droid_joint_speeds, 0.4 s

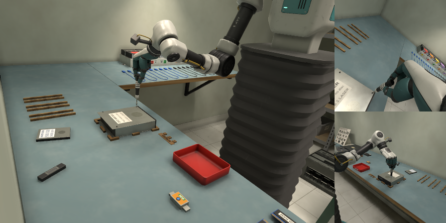R joints 15 6 94 -37 -107 84, 413 -388 960, 3 -8 -100, -12 -99 8, 3, tips 18 34 124, 15 62 125, 7 44 66, -9 41 58, -20 39 54. Torso joints 456. Base. Camera 978 338 1226, -66 -64 -40, -72 68 9

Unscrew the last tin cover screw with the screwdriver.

[-0.18, 0.06, 0.23, 0.13, 0.25, -0.35, 1.00, 0.000, 0.000, 0.000, 0.000, 0.000, 0.000, 0.000, 0.000, 0.000, 0.000, 0.000, 0.000, 0.000, 0.000, 0.000, 0.000, 0.000, 0.000, 0.000]
